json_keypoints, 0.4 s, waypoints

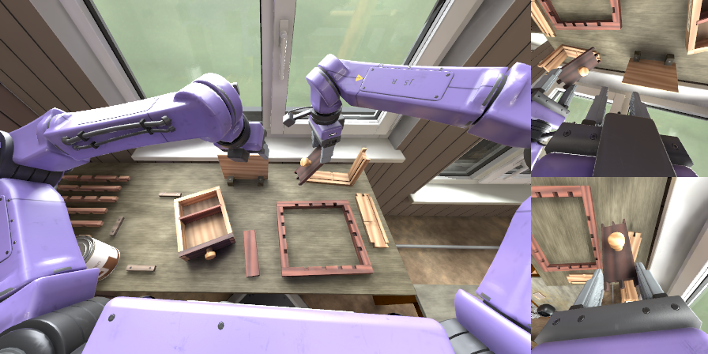R 517 -141 211, 7 -18 -98, 97 25 2, 57. L 449 46 260, 45 -25 -86, 19 97 -18, 41. Base. Head 3 53. Camera 125 4 584, 61 3 -79, 6 -100 0
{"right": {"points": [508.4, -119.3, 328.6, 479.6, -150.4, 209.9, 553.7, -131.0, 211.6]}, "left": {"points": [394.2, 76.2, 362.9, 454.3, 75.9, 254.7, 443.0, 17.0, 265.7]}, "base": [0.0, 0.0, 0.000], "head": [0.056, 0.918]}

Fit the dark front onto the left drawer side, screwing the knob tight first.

{"right": {"points": [554.5, -67.2, 286.4, 523.8, -127.3, 181.8, 590.2, -123.6, 181.3]}, "left": {"points": [394.2, 76.3, 362.9, 454.4, 76.0, 254.7, 443.1, 17.1, 265.7]}}
